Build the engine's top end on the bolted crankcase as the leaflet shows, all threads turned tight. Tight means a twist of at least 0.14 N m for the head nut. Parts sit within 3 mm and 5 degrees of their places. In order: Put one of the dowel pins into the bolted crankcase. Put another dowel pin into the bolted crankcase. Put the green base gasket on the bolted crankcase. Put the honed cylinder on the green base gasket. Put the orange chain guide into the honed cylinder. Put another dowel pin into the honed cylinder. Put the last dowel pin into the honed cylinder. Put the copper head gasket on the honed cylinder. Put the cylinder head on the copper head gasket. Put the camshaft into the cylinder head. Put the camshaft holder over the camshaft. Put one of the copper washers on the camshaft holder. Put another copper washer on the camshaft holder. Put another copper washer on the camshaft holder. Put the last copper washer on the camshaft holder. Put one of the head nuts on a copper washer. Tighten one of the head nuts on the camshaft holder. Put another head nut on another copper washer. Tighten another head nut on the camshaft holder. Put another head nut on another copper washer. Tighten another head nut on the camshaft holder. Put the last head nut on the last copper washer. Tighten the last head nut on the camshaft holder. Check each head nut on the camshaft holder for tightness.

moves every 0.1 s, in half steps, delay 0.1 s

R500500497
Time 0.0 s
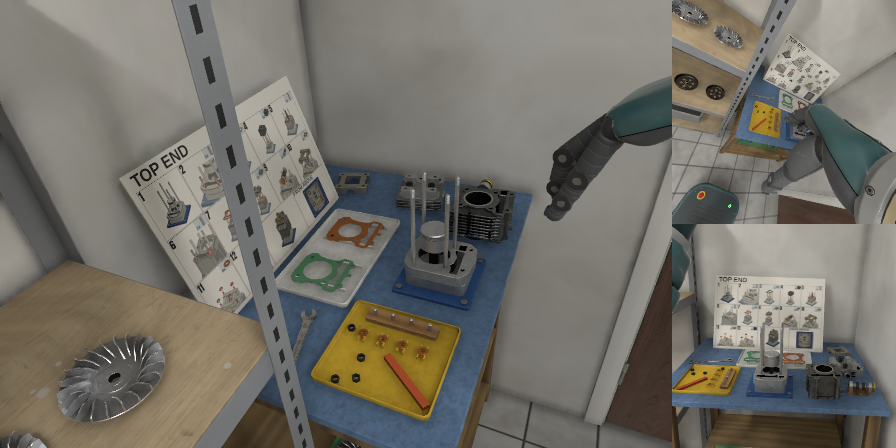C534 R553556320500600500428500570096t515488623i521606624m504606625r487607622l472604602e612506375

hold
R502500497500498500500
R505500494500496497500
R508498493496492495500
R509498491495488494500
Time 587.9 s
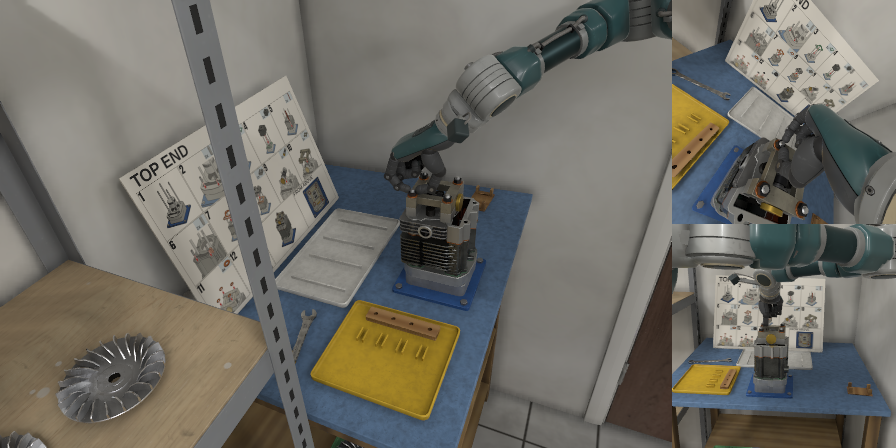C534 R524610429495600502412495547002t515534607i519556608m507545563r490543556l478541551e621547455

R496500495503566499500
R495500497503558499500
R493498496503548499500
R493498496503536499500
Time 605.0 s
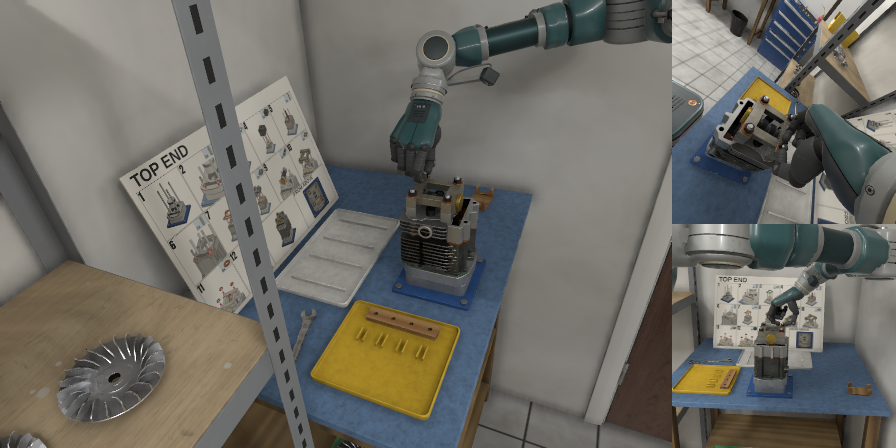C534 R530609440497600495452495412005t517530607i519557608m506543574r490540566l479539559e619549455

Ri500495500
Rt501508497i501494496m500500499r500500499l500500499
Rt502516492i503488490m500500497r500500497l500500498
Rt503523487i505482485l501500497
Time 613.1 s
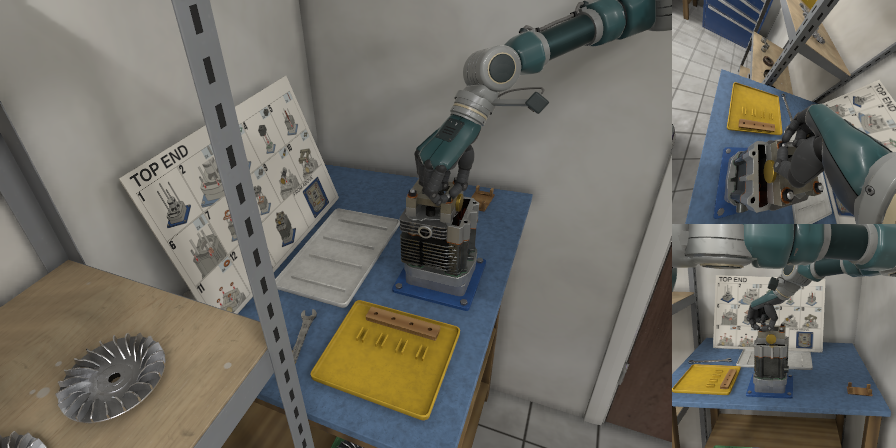C534 R537609420496600497420495440002t518534606i518557608m507544571r490540563l479539557e635545456

R499500497500508500500m500500497l500500498
R499500497500512500500m500500497r500500497l500500498
R499500497500518500500
R501500498502526501500m500500497r500501497l500501498
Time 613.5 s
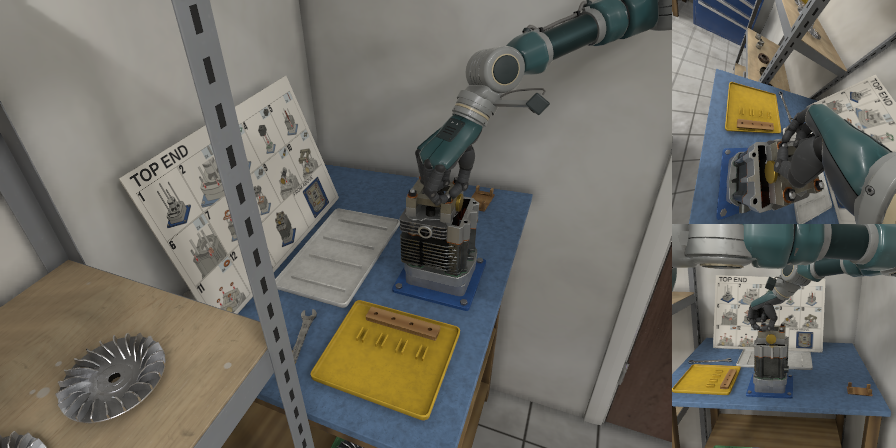C534 R537609420496600497417495445002t517534607i518557608m507544568r490540560l479540554e635545456

R501500498502532501500
R500500500500534500500m500500497r500501498l500501498
R500500500500534500500
R500500500500534500500
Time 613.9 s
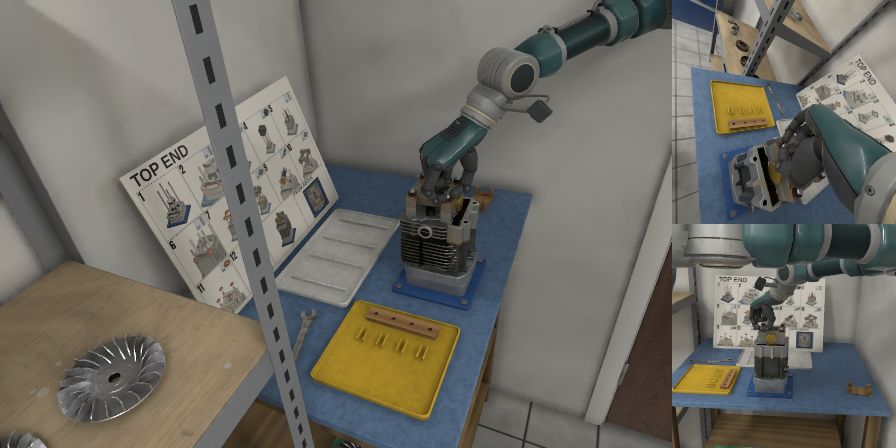C534 R537609420495600498406495466002t516534607i518557609m507544564r490541557l478541551e637544456

R500500500501536498500m500501499r500501499
R500500500501536498500
R500500500502536501500
R500500500502536501500t506521486r499502499
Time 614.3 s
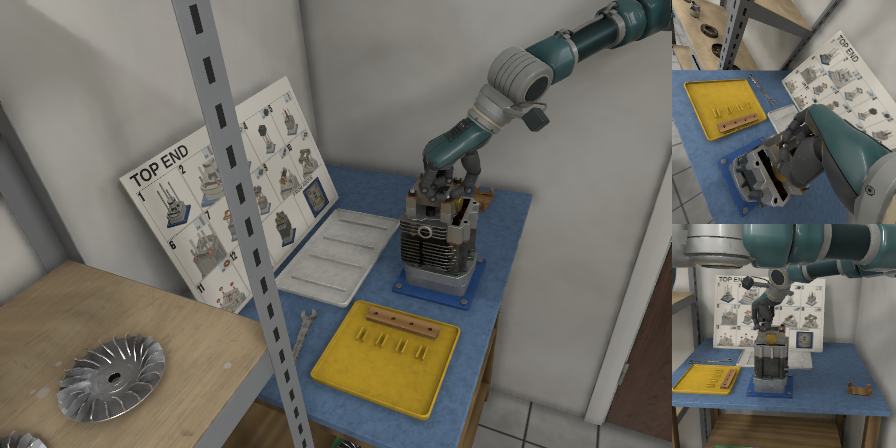C534 R537609420495600499401495487002t515534607i518557609m507545563r490542556l478541551e638545456

R501500503500534500500
R501500503500530500500
R501500503501524498500e492498502
R501500503501518498500
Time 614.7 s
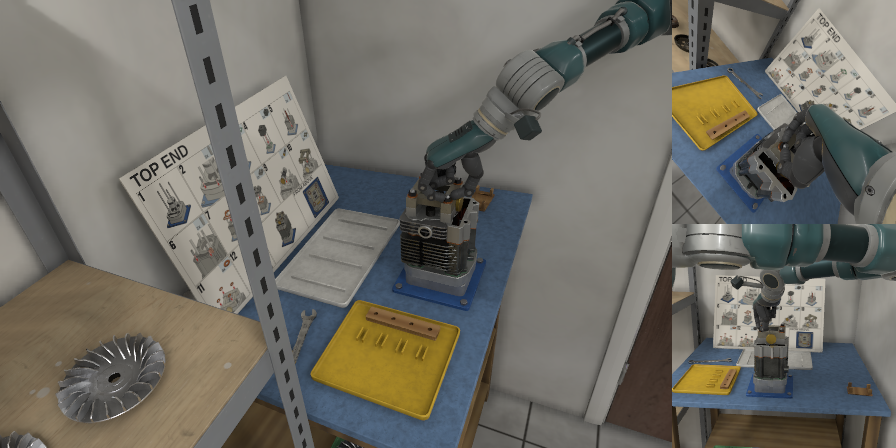C534 R537609420494600500401494510002t512534607i519558609m507545563r490543556l478541551e637547455

R501500503502512501500
hold
R499500504501504498500t510521486
hold
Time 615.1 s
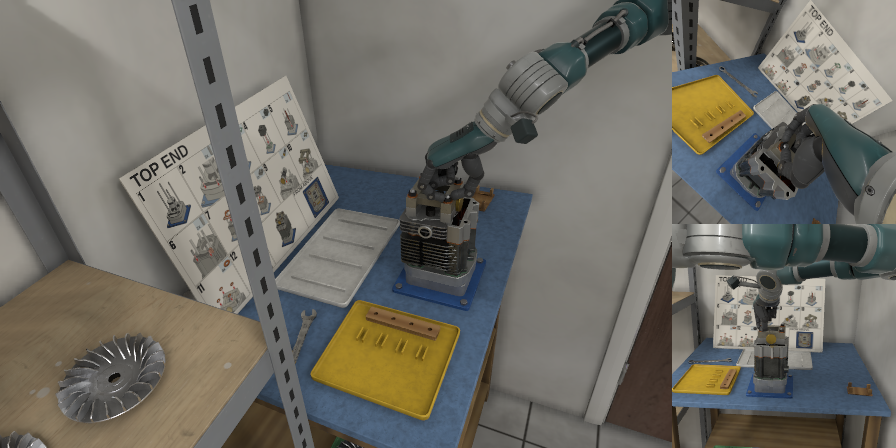C534 R537609419494600501402494519002t512534607i519558609m507545563r490543556l478541551e635546456

hold
Rt508517490i503484489
Rt503506497i501494497
Rt500499500i500501500
Rt499498500i499502500
Rt499498500i499503500
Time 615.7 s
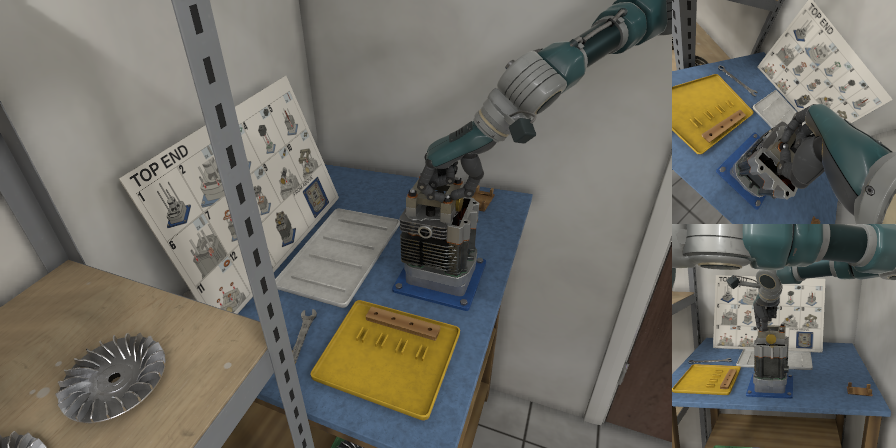C534 R537609420495600501402495519003t512533607i519557609m507545563r490543556l478541551e635546456

Rt499497500i499503500
Rt502496500i500506500m500499503r500498502l500499501
Rt504498500i500504499m500499506r500499504l500499503
Rt505500500m499500507r500498507l501497504
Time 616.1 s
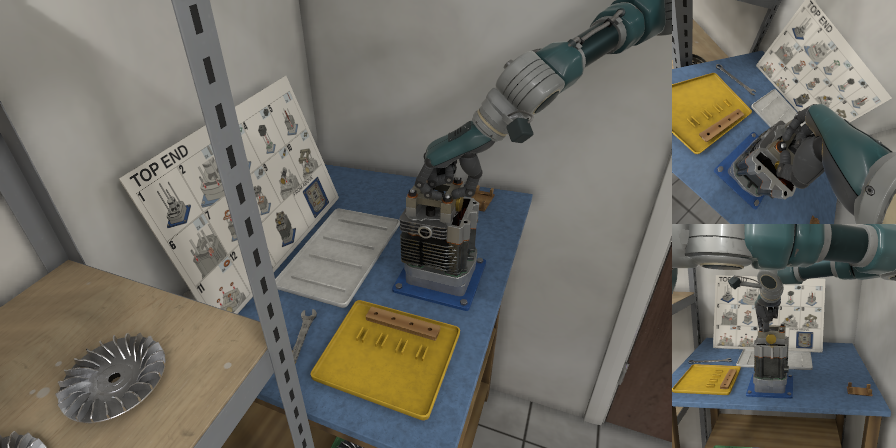C534 R537609421495600501402495520008t512530607i518562609m507545563r490543556l478541551e635546456

R502500497m499500506l501499505
Rt502501499m500500505r500499503
Rm500499504r500500502l501500503
Rt501500500r500500502l500500502
